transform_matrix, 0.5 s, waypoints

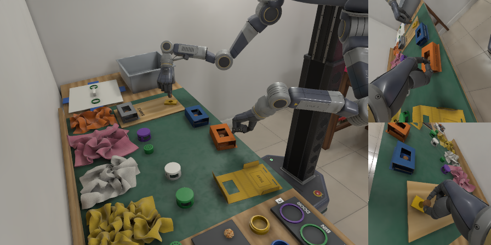R 547 -401 885, 0 0 -100, 63 77 0, 8, tips 15 30 124, 16 62 125, 6 44 67, -10 40 60, -21 39 54. L 505 119 892, 25 9 -96, -10 99 7, 0, tips 33 -78 95, 28 -110 121, 5 -40 64, -10 -37 59, -22 -38 54. Base. Camera 1084 711 1523, -40 -73 -56, -85 52 -6
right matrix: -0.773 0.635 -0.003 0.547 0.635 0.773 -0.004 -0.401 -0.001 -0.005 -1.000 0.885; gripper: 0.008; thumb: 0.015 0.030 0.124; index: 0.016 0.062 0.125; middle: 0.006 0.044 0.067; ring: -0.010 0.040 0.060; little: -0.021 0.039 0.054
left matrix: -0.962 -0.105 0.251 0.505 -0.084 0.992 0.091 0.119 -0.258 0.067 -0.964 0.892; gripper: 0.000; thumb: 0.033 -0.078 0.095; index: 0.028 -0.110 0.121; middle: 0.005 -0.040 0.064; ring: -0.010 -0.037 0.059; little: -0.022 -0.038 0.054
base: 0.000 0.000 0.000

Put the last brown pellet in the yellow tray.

right matrix: -0.773 0.634 -0.004 0.547 0.634 0.773 -0.001 -0.399 0.002 -0.003 -1.000 0.885; gripper: 0.000; thumb: 0.017 0.043 0.120; index: 0.018 0.050 0.121; middle: 0.007 0.044 0.063; ring: -0.010 0.042 0.057; little: -0.021 0.040 0.052
left matrix: -0.962 -0.105 0.251 0.506 -0.085 0.992 0.090 0.119 -0.258 0.065 -0.964 0.892; thumb: 0.034 -0.079 0.095; index: 0.029 -0.109 0.122; middle: 0.005 -0.041 0.064; ring: -0.010 -0.038 0.059
